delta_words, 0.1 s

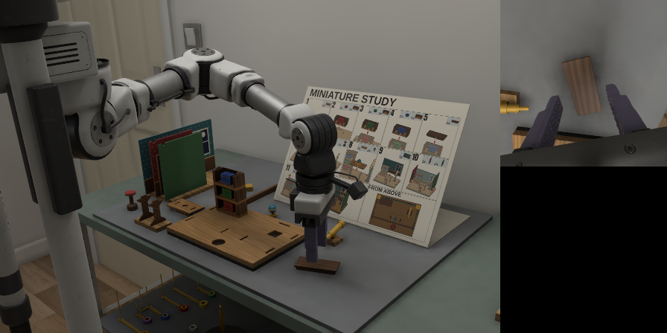R 93 490 916, 0 100 0, -38 0 -93, 54. Base. Camera 543, -2 33 94, 100 7 0

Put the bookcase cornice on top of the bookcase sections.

R down 3 away 1 tipaway 0
